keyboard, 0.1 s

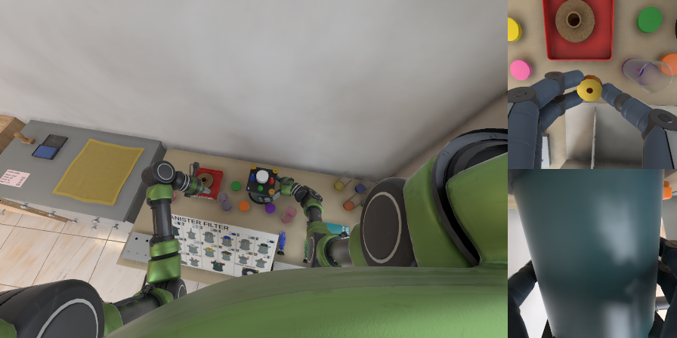R 38 911 379, -98 18 9, -9 -1 -100, 99, tips 0 -55 145, 12 61 146, -12 61 146. L -221 789 314, -1 97 26, 96 8 -26, 16, tips 0 16 144, 12 -17 146, -12 -16 145. Base. Head -14 63. Camera 985, 0 89 46, 100 0 0

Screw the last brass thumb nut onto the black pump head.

R> x15 L> d24 w1 k2 e1 l1 x15
